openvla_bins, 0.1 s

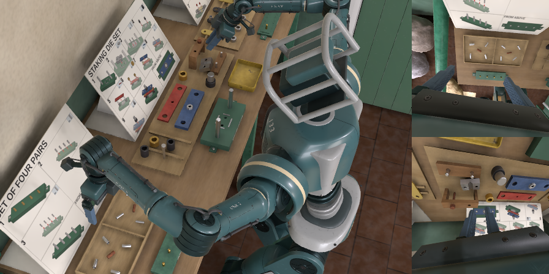R 15 -328 2164, -53 56 64, 4 77 -64, 21. L -256 166 1572, -2 63 77, 46 -68 57, 110. Base. Camera 1608, 2 -63 -77

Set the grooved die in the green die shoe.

128 131 135 128 139 125 141 128 128 128 128 128 128 255 128 128 128
